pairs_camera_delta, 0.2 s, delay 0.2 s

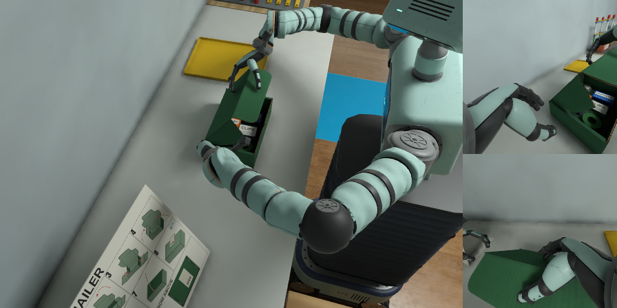R 42 -200 1159, 2 100 0, -89 2 45, 72, tips 13 -3 104, 18 82 105, 3 82 105. L -37 -5 1065, 32 11 94, 82 46 -33, 40, tips 13 -13 104, 17 -66 105, 4 -66 105. Base. Camera 1812, 1 -60 -80

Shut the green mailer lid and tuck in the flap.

R: position x=+1 y=+1 z=+2 rotation rx=+0.0 ry=+0.0 rz=+0.1 grip=-7 thumb thumb_x=+0 thumb_y=+6 thumb_z=+0 index index_x=+0 index_y=-6 index_z=+0 middle middle_x=+1 middle_y=-6 middle_z=+0 | L: position x=+0 y=+0 z=+0 grip=+1 thumb thumb_x=+0 thumb_y=+0 thumb_z=+0 middle middle_x=+0 middle_y=+0 middle_z=+0 | base forward=+0 left=+0 turn_left=+0.0
